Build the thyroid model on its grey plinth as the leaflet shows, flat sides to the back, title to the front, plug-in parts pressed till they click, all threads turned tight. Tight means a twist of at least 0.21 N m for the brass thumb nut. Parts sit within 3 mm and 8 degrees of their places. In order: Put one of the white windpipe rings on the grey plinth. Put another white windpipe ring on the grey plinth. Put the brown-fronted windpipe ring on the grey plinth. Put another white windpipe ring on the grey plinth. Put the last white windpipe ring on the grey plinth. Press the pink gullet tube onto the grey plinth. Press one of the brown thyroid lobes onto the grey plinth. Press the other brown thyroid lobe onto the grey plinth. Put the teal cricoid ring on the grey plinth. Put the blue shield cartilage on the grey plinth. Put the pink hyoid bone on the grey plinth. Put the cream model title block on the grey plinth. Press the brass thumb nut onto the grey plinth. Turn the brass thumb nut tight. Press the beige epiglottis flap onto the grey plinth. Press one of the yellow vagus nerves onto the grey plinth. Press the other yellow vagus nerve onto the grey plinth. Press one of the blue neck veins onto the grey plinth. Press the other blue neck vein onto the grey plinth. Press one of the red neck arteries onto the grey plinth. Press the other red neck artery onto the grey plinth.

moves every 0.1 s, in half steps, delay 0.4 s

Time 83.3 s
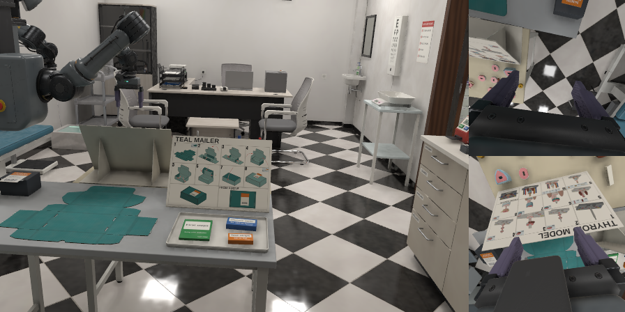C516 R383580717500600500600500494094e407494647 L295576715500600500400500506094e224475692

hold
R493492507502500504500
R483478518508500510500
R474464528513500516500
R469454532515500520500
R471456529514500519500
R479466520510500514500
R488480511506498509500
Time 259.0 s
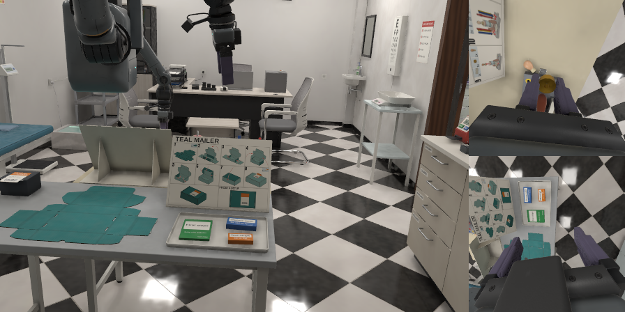C516 R496525530510597520513519403094e420455481 L415625774499600500498500600029e379492753

L595468495500438500500
L593470493500446500500
L583480495500456500500
L568490496501468501500
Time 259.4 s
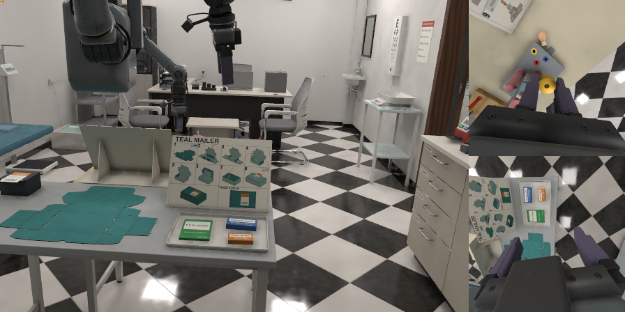C516 R496525530510597520513519403094e420455481 L431619772500600500454500589029e382498754

L542506497501482501500
L518518498500492500500
L503514500
L500504500
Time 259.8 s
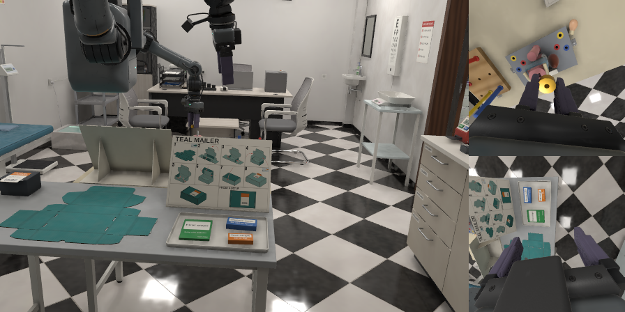C516 R496525530510597520513519403094e420455481 L453613771499600500420500560029e390507755

L500500500501500499500
hold
hold
L500502500
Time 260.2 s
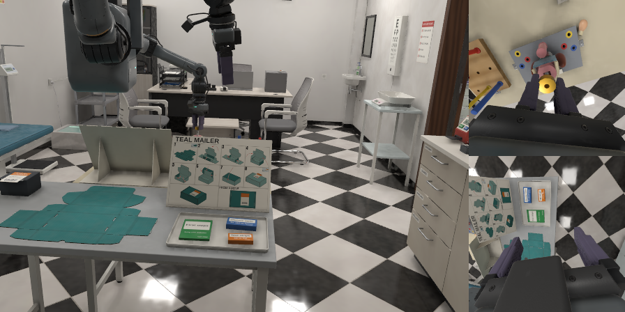C516 R496525530510597520513519403094e420455481 L457615770499600500417499555029e395513755

L500504500
L500510500
L500516500
hold
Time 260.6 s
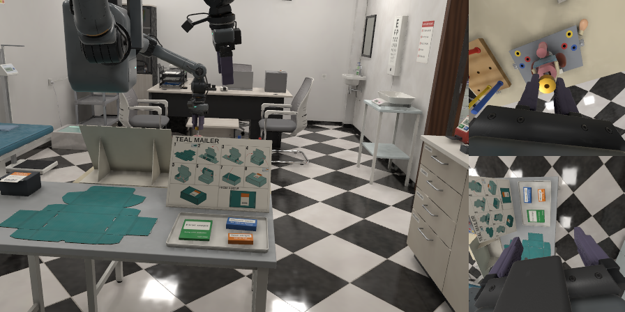C516 R496525530510597520513519403094e420455481 L457615770500600500417500555029e394512755

L501504499
hold
hold
L500508500
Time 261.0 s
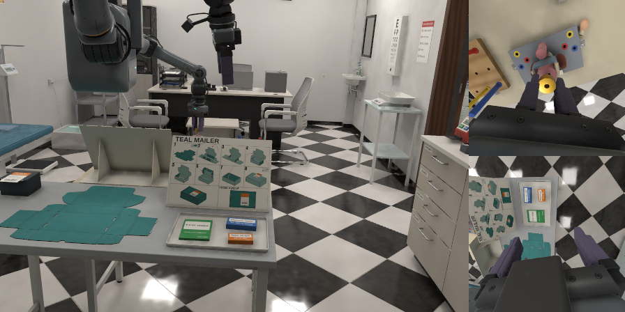C516 R496525530510597520513519403094e420455481 L457618770499600500417499555029e395513755

L500516500
L500518500
L500516503499502499500
L500510500499518499500
L500504500500540500500
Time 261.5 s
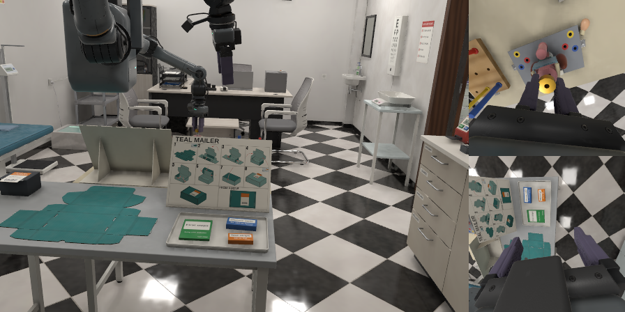C516 R496525530510597520513519403094e420455481 L457619770500600500417500555029e395514755

L501500501500574500500
L503500500500602500500
L503500500500612500500
L503500500500614500500
